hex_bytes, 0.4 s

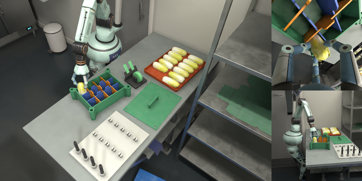R -343 1024 978, -6 96 -28, -46 -28 -84, 46, tips 0 -27 145, 30 13 146, -31 13 146. Base. Camera 1152, 0 74 67, 100 -1 0

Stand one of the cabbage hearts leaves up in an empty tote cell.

7EC7C98C9800800800C88800800800800800800800800800800800800
